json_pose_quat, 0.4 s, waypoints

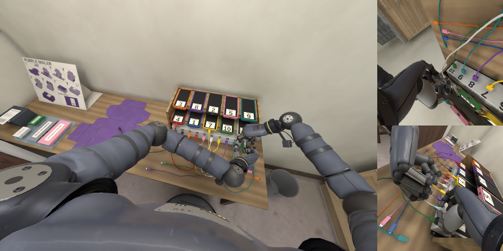R 482 -192 100, -9 5 -99, -1 100 5, 1, tips 17 35 106, 19 57 108, 7 44 63, -10 43 56, -22 42 51. L 440 -166 138, 96 14 -26, -1 91 43, 6, tips 18 -32 106, 18 -62 108, 6 -44 74, -10 -40 66, -21 -39 60. Base. Head 14 55. Camera 121 17 691, 56 14 -82, 24 -97 0
{"right": {"position": [0.482, -0.192, 0.100], "rotation": [0.044, 0.004, -0.999, -0.025], "gripper": 0.001, "thumb": [0.017, 0.035, 0.106], "index": [0.019, 0.057, 0.108], "middle": [0.007, 0.044, 0.063], "ring": [-0.010, 0.043, 0.056], "little": [-0.022, 0.042, 0.051]}, "left": {"position": [0.440, -0.166, 0.138], "rotation": [0.580, 0.124, 0.785, 0.179], "gripper": 0.006, "thumb": [0.018, -0.032, 0.106], "index": [0.018, -0.062, 0.108], "middle": [0.006, -0.044, 0.074], "ring": [-0.010, -0.040, 0.066], "little": [-0.021, -0.039, 0.060]}, "base": [0.000, 0.000, 0.000], "head": [0.241, 0.960]}

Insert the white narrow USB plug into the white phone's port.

{"right": {"position": [0.482, -0.192, 0.101], "rotation": [0.045, 0.001, -0.999, -0.022], "thumb": [0.020, 0.056, 0.093], "index": [0.023, 0.037, 0.094], "middle": [0.006, 0.045, 0.065], "ring": [-0.010, 0.043, 0.057]}, "left": {"position": [0.451, -0.182, 0.124], "rotation": [0.580, 0.125, 0.786, 0.176], "thumb": [0.017, -0.032, 0.106]}, "base": [0.000, 0.000, 0.001], "head": [0.243, 0.959]}
